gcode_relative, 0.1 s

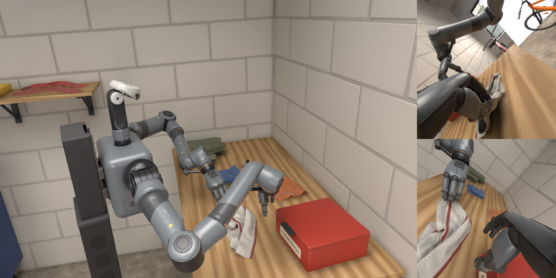R 479 -319 140, 5 8 -100, 53 85 9, 55, tips 17 11 123, 27 83 124, 6 83 124, -16 83 121. L 386 -129 84, 16 -28 -95, 4 96 -28, 0, tips 17 -45 121, 24 -57 124, 6 -57 125, -13 -51 121. Base. Camera -120 -1192 844, 38 85 -37, 90 -43 -6

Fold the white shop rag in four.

T1 G91 G1 X1.3 Y7.5 Z-3.7 A-0.2 B0.2 C1.2 S54.6
T1 M100 (thumb) 0.0 1.7 0.0
T1 M100 (index) 0.2 -2.1 0.0
T1 M100 (middle) 0.0 -1.6 0.0
T1 M100 (ring) -0.2 -1.6 0.0
T2 G91 G1 X-0.4 Y0.3 Z-0.1
